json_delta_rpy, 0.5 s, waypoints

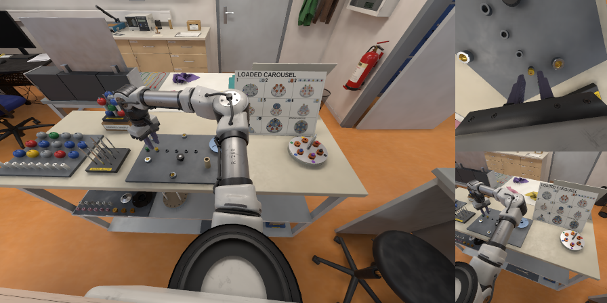R 689 371 62, 0 0 -100, -95 31 0, 26. Base. Camera 248 6 545, 66 5 -75, 8 -100 0

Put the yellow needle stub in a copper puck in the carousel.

{"arm": {"position": {"x": -0.1, "y": -0.2, "z": -24.5}}, "base": {"forward": -0.1, "left": -0.2, "turn_left": 0.0}}
